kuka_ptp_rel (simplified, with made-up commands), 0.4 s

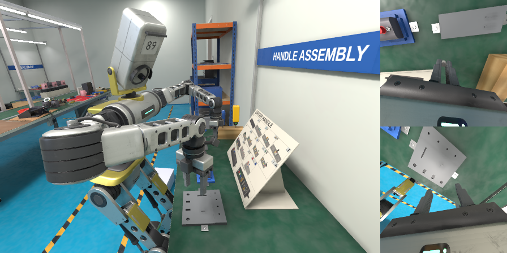R joints 113 55 -111 126 -81 81 5, 350 -200 140, 0 0 -100, 89 -46 0, 56. L joints 108 75 -118 122 88 -79 41, 356 317 85, 0 0 -100, 9 100 0, 12. Torso joints 334. Base. Camera 466 -655 524, -25 90 -35, 97 25 -4

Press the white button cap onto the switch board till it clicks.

R: PTP_REL {A1 -0.23, A2 -0.02, A3 -0.16, A4 0.04, A5 -0.31, A6 -0.22, A7 0.07}
L: PTP_REL {A1 -0.32, A2 -9.78, A3 0.38, A4 8.47, A5 -0.24, A6 1.92, A7 -13.96}
L: GRIP(7.0)
SET_torso({t1 2.0})
